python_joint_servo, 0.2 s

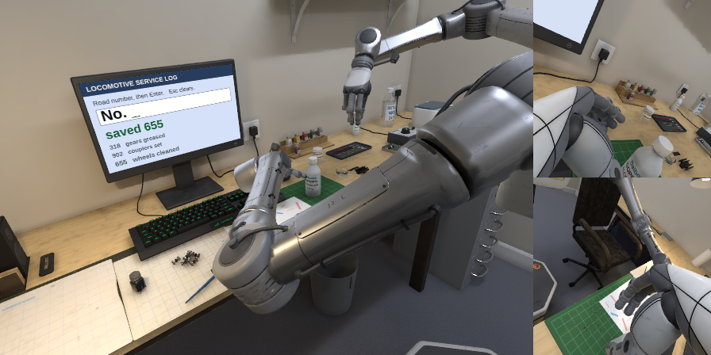R joints 96 54 -97 89 -36 60 102, 558 -55 263, 0 0 -100, -40 92 0, 45, tips 14 20 134, 26 82 135, 7 82 135, -11 44 71. L joints 29 51 -36 106 86 -29 45, 647 131 119, -12 -90 -42, -99 14 0, 85, tips 10 0 134, 25 -101 135, 7 -102 135, -11 -101 132. Torso joints 676. Camera -21 658 505, 76 -48 -44, -56 -83 -8
right.servo_j([1.674, 0.939, -1.685, 1.560, -0.636, 1.055, 1.775])
right.gripper.move(0.045)
right.move_thumb(0.014, 0.020, 0.134)
right.move_index(0.026, 0.082, 0.135)
right.move_middle(0.007, 0.082, 0.135)
right.move_ring(-0.011, 0.044, 0.071)
left.servo_j([0.510, 0.885, -0.631, 1.858, 1.496, -0.512, 0.784])
left.gripper.move(0.085)
left.move_thumb(0.010, 0.000, 0.134)
left.move_index(0.025, -0.101, 0.135)
left.move_middle(0.007, -0.102, 0.135)
left.move_ring(-0.011, -0.101, 0.132)
torso.move(0.676)

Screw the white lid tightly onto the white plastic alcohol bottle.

right.servo_j([1.680, 0.940, -1.691, 1.560, -0.630, 1.055, 1.772])
right.move_thumb(0.014, 0.021, 0.134)
right.move_index(0.026, 0.081, 0.135)
left.servo_j([0.543, 0.959, -0.600, 1.884, 1.582, -0.540, 0.787])
left.move_thumb(0.011, 0.000, 0.134)
torso.move(0.675)
